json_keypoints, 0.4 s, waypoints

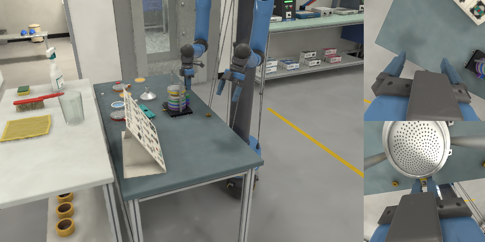R 427 -49 137, 0 0 -100, -45 -89 0, 17. L 548 318 225, 43 -6 -90, -14 -99 0, 93. Base. Camera 1663 1077 822, -63 -61 -48, -68 73 -2
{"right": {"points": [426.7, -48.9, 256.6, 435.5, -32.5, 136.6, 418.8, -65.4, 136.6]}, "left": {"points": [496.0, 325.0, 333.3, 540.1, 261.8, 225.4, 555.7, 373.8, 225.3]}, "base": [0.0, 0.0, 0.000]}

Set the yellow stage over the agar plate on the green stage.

{"right": {"points": [426.2, -48.7, 236.6, 431.8, -39.9, 116.6, 422.6, -58.0, 116.6]}, "left": {"points": [496.2, 324.5, 334.0, 539.8, 260.6, 226.0, 555.4, 373.6, 225.7]}, "base": [0.0, 0.1, 0.000]}
